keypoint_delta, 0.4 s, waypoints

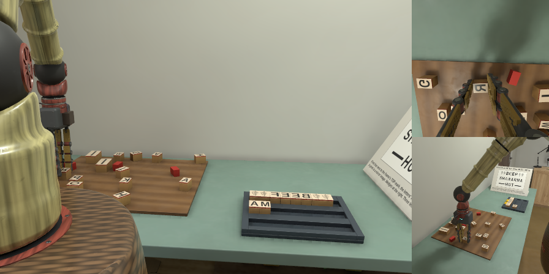R -419 344 1003, 1 100 -1, 5 1 100, 33. Base. Camera 386, 0 25 97, 100 0 0

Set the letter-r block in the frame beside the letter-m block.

R509461496502501510497500492 B500500500
